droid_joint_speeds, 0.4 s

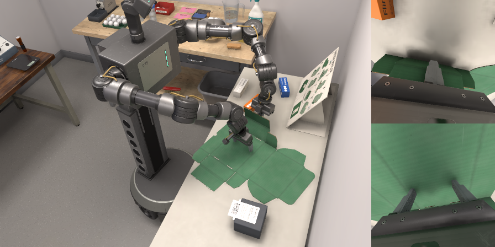R joints 87 -11 -122 59 -47 15 85, 570 80 17, 3 24 -97, -99 13 0, 90. L joints 92 30 -114 82 -57 15 47, 580 222 66, -3 -25 -97, 99 -13 0, 0. Torso joints 794. Base. Camera 1086 -848 1292, -48 50 -72, 79 61 -11

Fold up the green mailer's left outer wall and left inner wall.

[0.00, -0.02, 0.00, -0.01, -0.01, 0.00, 0.00, 0.18, 0.05, -0.25, 0.02, 0.08, -0.18, -0.21, 0.27, 1.00, 0.000, 0.000, 0.000, 0.000]
